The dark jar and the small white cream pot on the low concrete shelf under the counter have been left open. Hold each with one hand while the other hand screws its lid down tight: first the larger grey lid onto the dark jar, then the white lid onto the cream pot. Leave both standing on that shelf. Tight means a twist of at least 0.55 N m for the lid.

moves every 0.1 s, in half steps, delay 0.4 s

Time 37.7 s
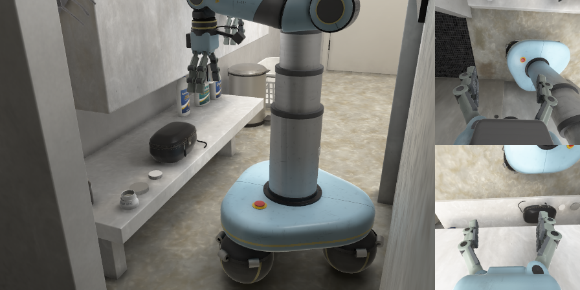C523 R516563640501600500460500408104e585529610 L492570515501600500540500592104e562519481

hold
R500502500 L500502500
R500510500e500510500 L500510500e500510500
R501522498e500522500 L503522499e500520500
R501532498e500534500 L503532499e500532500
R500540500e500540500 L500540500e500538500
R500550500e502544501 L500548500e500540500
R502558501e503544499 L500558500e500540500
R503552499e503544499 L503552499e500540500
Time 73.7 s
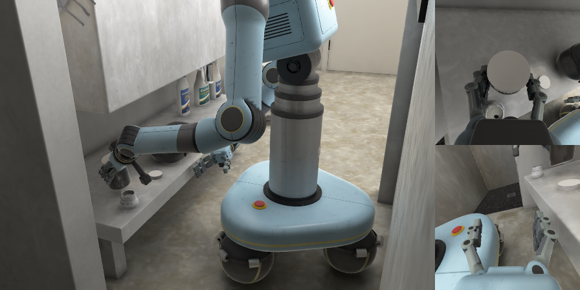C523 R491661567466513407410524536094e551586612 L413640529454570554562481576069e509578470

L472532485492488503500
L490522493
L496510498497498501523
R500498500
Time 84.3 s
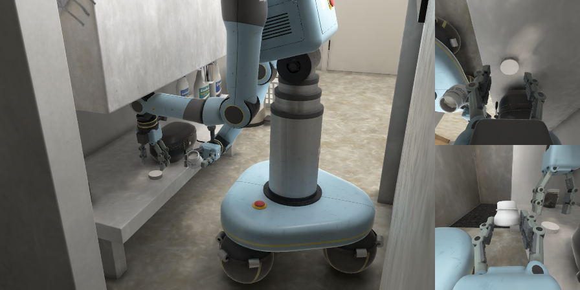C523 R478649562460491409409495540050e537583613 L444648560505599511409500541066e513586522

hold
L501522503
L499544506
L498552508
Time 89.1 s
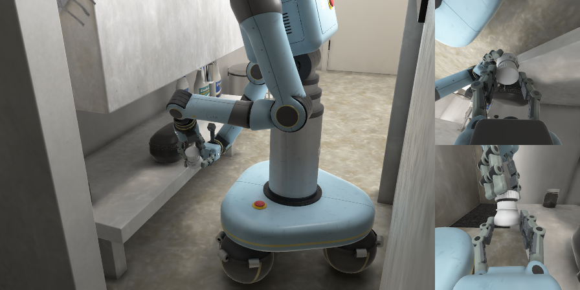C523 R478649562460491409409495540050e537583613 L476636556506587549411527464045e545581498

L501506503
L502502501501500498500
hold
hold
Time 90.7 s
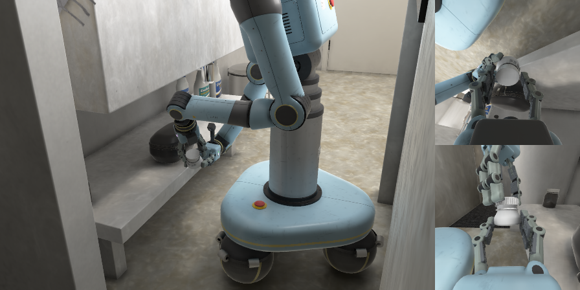C523 R478649562460491409409495540050e537583613 L477639558510590542410527465047e544582505

L502502501
L502504501501510503500
L502504501505544518500
L502502501508580535500
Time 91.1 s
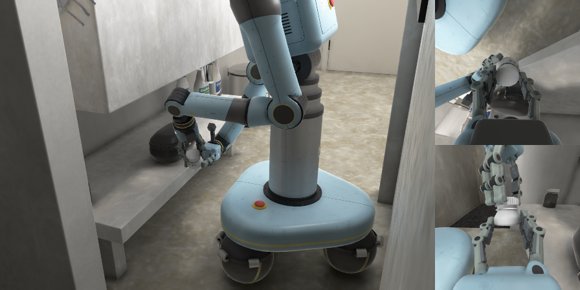C523 R478649562460491409409495540050e537583613 L477639558511591539410526464045e544582507

L502502501511598543500
L502502501511602543500
L500504500510602544500
L502502501510602544500
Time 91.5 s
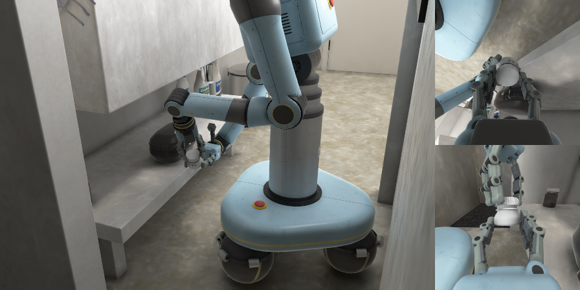C523 R478649562460492409409495540050e537583613 L477639558511591539402516492045e544582507

L502502501510602544500
L500504500512602545500
L500504500513602543500
L500502500513602543500
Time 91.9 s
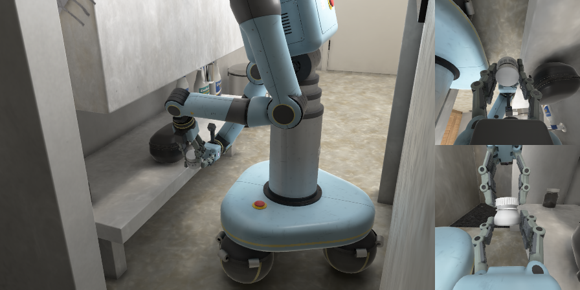C523 R478649562460492409409495540050e537583613 L477639558512591539421485559045e544582507

L501502503510602544500
L501502503512604545500
L501502503512604545500
L500502500513602543500
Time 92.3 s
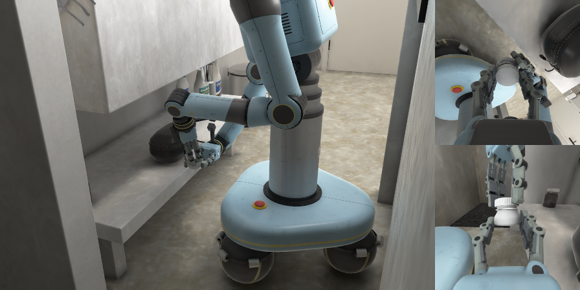C523 R478649562460492409409495540050e537583613 L477640558512591539486463592045e544582507

L499502502513602543500
L499502502513602543500
L501502503513602543500
L501502503513602543500
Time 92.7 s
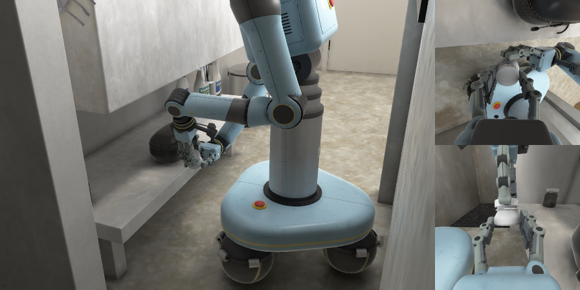C523 R478649562460492409409495540050e537583613 L477640558512591539560462571045e544582508

L501502503513602543500
L501500503513600543500
L501500503513600543500
L501502503513602543500
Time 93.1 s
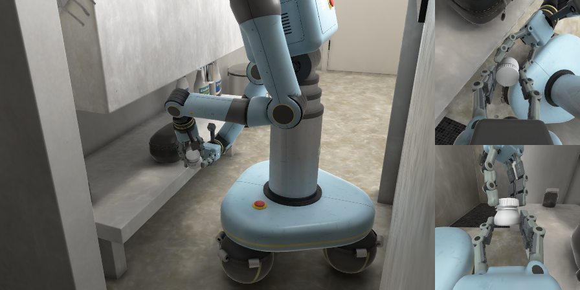C523 R478649562460492409409496540050e537583613 L477640558512592539598484508045e544582508

L501502503511602543500
L502502501511602543500
L502502501511604543500
L502502501512598541500
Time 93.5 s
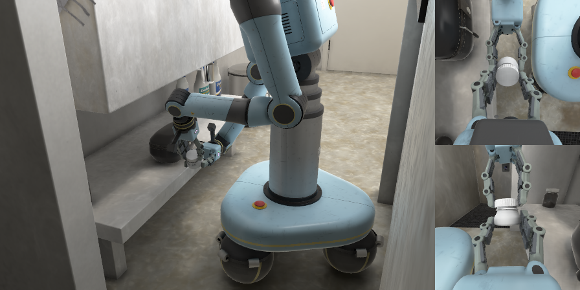C523 R478649562460491409409496540050e537583613 L477640558511592539579515441045e544582508

L500500500508562526500
L499502497501526512500
L501502498
hold
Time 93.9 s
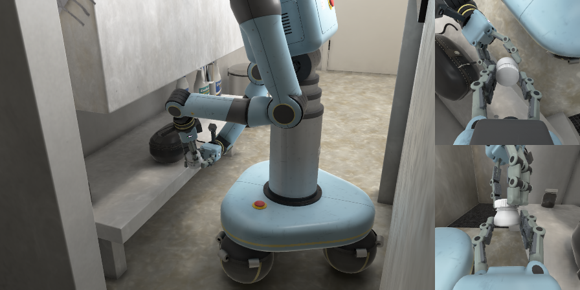C523 R478650562459491409409495542049e538583613 L477640558512591539518537409045e544582508

hold
R500498500498496499525
hold
hold
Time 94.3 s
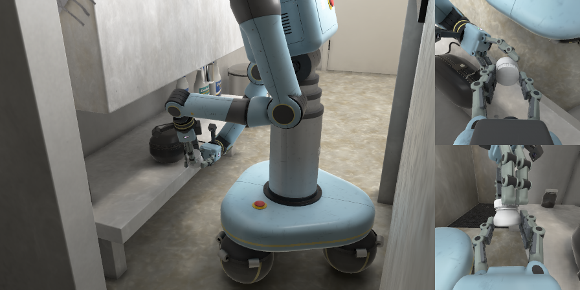C523 R478649562459491409409494542049e538583613 L477640558512591540507539408045e544582508

L500500500
hold
hold
hold
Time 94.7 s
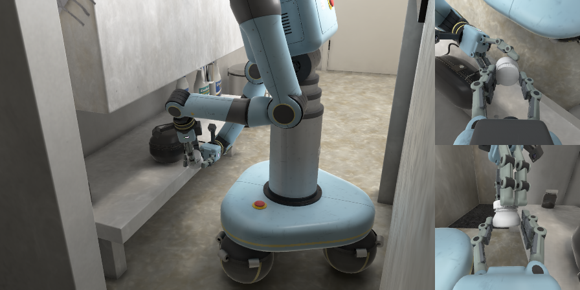C523 R478649562460491409409495541067e535583614 L477640558512592539505538408045e544582508

hold
L490490480
L477484459497498503500
L461488438491494509500
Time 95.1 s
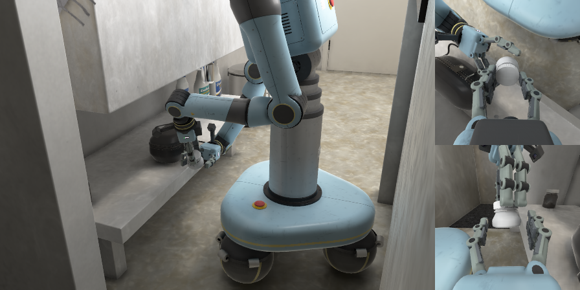C523 R478649562460491409409495540074e535583614 L477640558512592539505538408045e544582508

R502498505 L449496428485490517500
R511496525 L438506425484486526500
R523494546 L431516431481484531500
R528494555 L426522435481482531500
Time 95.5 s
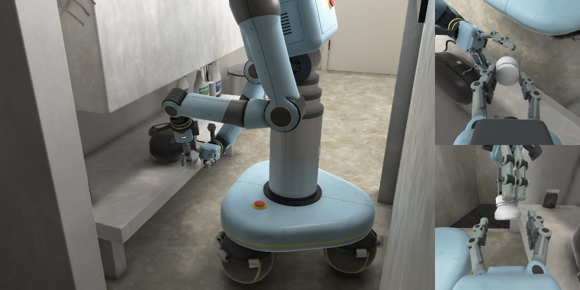C523 R478649562460491409409495540074e535583614 L473638551508593536506536407045e541583499

R524492548500500500500 L423524438484484530500
R513494530 L422524440485484524500
L423522442484486515500
L422518444483486499500
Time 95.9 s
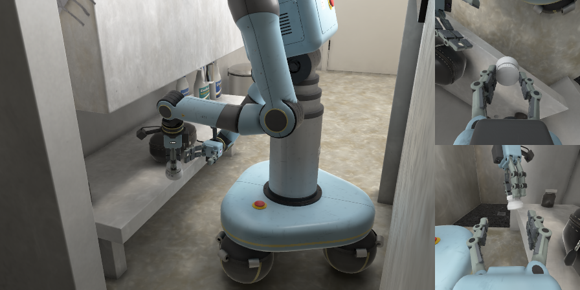C523 R482648569460491409409495540074e544585615 L459641537487596525510526404045e537582488

L427516444482486481500
L435514450483488470500
L447514458485490466500
L462516472488492473500
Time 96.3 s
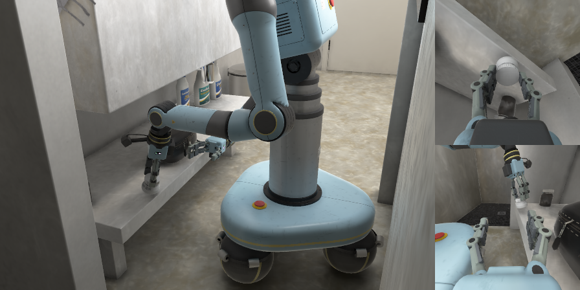C523 R483648573460491409409495540074e548586615 L443646525476596513518517403045e527582482

L479518484492496483500
L492512494
L499506497501500498522
hold
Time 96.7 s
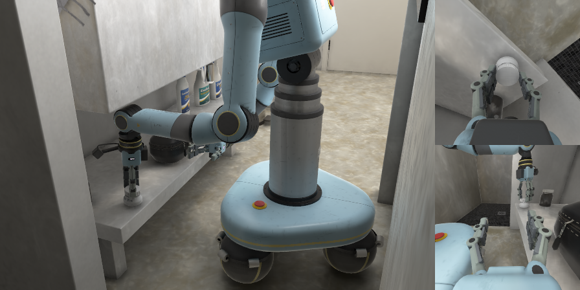C523 R483648573460491409409495540074e547586615 L431650516497600501527502404045e505583484

hold
L501500503499500502500
R502500501
L500498500
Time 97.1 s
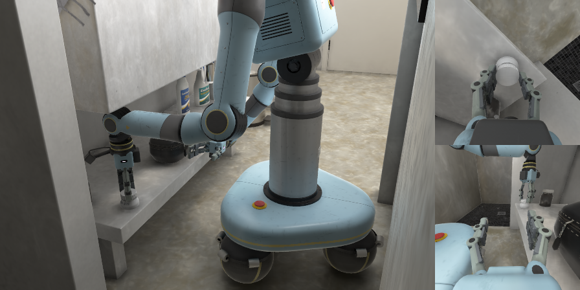C523 R483648573460491409409495540074e547586615 L430651515501600500528500404051e502583485

hold
hold
hold
L512486499505500518500
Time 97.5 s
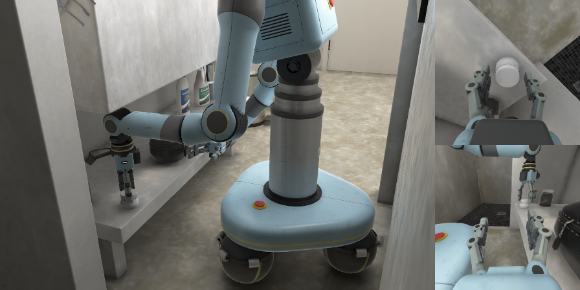C523 R483648573460491409409495540074e547586616 L430651515500600500528500404067e503583486

L527472499511498534507
L553464500516498542500
L565466502516498541512
L563462503513502528500
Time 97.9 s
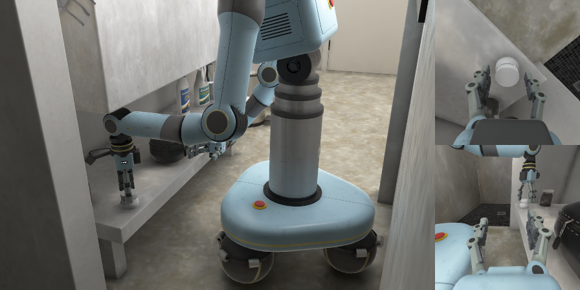C523 R483648573460491409409495540074e547586616 L431650515496600501528502404067e505583484

L547460504511504514500
L525474503
L511490501
L502498501500500500500
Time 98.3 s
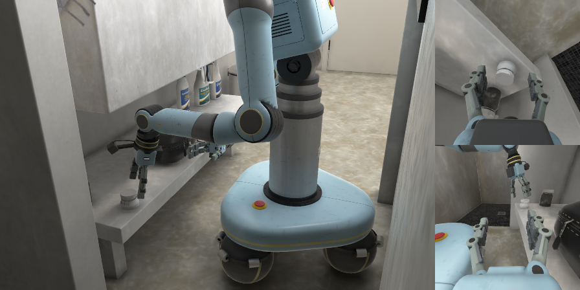C523 R483648573460491409409495540074e547586616 L442643515471595511526518405080e527577470

hold
L500500500
hold
hold
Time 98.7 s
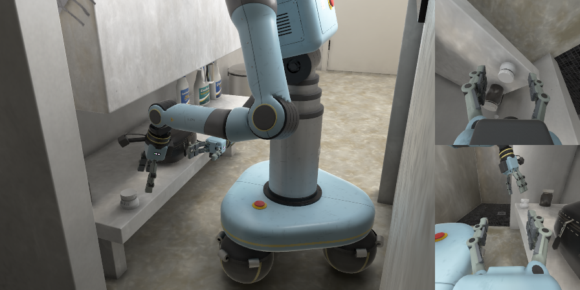C523 R483648573460491409409495540074e547586616 L445640516469594514524522405080e530575467

hold
hold
hold
hold
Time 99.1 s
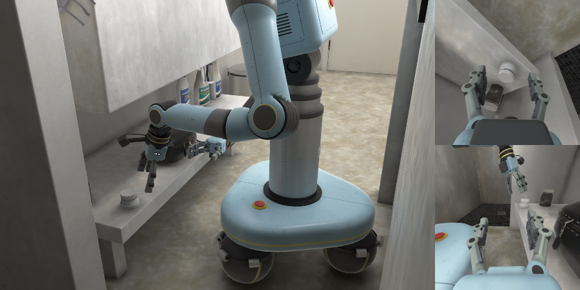C523 R483648573460491409409495540074e547586616 L445640516469594514524522405080e530575467

hold
hold
hold
hold
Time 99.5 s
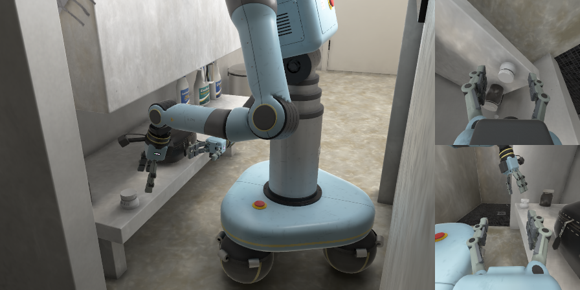C523 R483648573460491409409495540074e547586616 L445640516469594514524522405080e530575467

hold
hold
hold
hold
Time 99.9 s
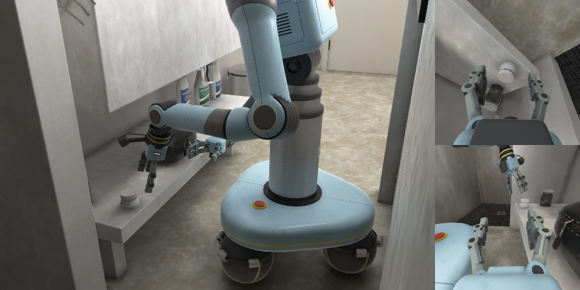C523 R483648573460491409409495540074e547586616 L445640516469594513524522405080e530575467

hold
hold
hold
hold
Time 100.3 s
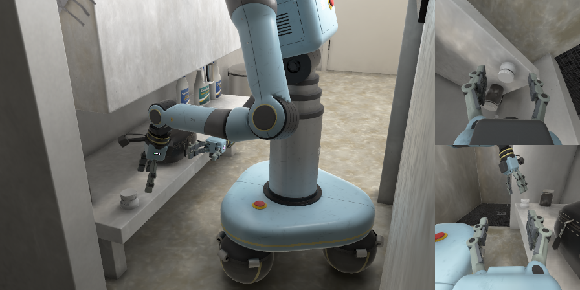C523 R483648573460491409409495540074e547586616 L445640516469594513524522405080e530575467

done
